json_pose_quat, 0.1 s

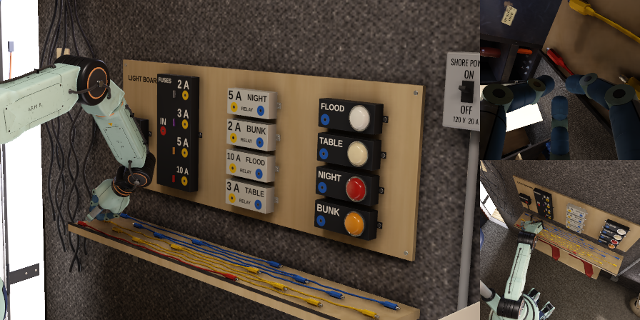R 447 515 49, -18 76 -62, 6 -62 -78, 14, tips 0 -15 147, 13 7 147, -13 7 147. Base. Camera -320 -1475 583, 52 84 -18, 85 -52 2
{"arm": {"position": [0.447, 0.515, 0.049], "rotation": [0.430, -0.898, -0.069, 0.070], "gripper": 0.014, "thumb": [0.000, -0.015, 0.147], "index": [0.013, 0.007, 0.147], "middle": [-0.013, 0.007, 0.147]}, "base": [0.000, 0.000, 0.000]}

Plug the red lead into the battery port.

{"arm": {"position": [0.446, 0.526, 0.042], "rotation": [0.430, -0.898, -0.057, 0.068], "gripper": 0.015, "index": [0.014, 0.007, 0.146], "middle": [-0.014, 0.007, 0.146]}}
